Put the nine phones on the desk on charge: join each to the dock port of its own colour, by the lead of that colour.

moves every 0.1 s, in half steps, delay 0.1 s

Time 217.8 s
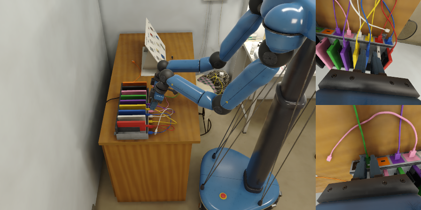C542 R488778579474597499502500400015e579701567 L487752524465594500501500400018e571702476

R494512501
R494506499
R492502500
R494500499
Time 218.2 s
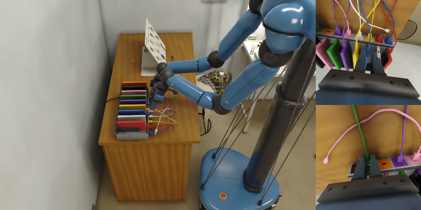C542 R486780579474597499502500400015e577700567 L487752524465594500501500400018e571702476

R494498501
R492498500
R488498500500500502500
R485498499
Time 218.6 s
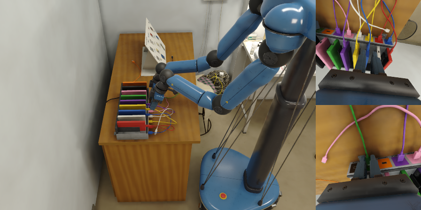C542 R485780579475597500502500400015e575699567 L487752524465594500501500400018e571702476

R484498499501500504500
R482498500499500506500
R480498500
R480498500
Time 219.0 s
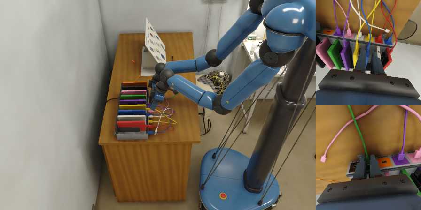C542 R484781579474596499502500400015e573698568 L487752524465594500501500400018e571702476

hold
R486496501
R488496500
R494496501500500502500
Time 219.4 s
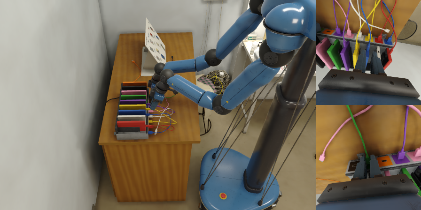C542 R483781579474596499502500400015e573697568 L487752524465594500501500400018e571702476

R502496500500500500500
R506496499
R508498500500500500500
hold
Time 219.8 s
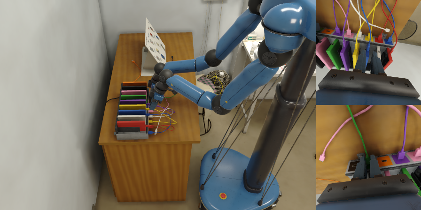C542 R483781579474596499502500400015e574698567 L486753524465594500501500400018e571702476

hold
L502498500
hold
R508496500500500498512
hold
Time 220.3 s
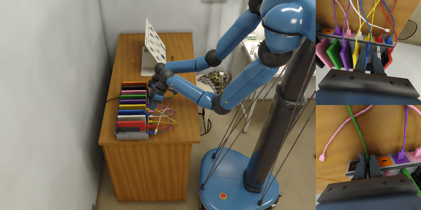C542 R483781579474596499502500400015e574698568 L486752524465594500501500400018e571702476

hold
hold
R502494500 L500500500500500500496
R500466500
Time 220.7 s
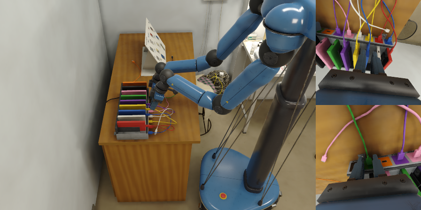C542 R484779579474597499502500400027e575699568 L487752524465594500501500400018e571702476

R502432500500500500495 L500500500
R511412502500498502500 L505500503500498500500
R524412505500492500500 L516500509498496500500
R538450517500482498500 L538502527498490498500
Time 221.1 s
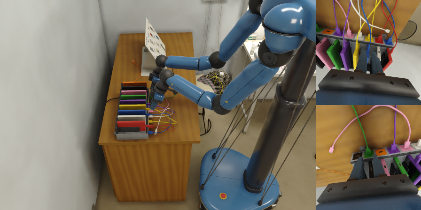C542 R487763579473596499504500400021e581702567 L488753525465594499502500400014e572702477

R549492529500470498500 L560508543495484497500
R556516535500464498500 L568510552495480497500
R556520535500464498500 L570510553496480499500
R558520533500464498500 L571518549496480499500
